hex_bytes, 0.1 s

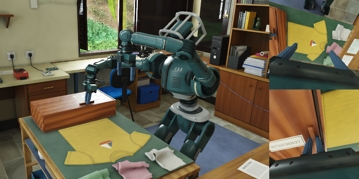R -278 627 1578, -15 98 -11, 58 0 -82, 14. L -34 384 1354, 0 100 0, 58 0 -81, 110. Base. Camera 764, 1 32 95, 100 -3 0

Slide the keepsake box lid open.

7FE7E7800800800800ED1800800800800800800000800800800
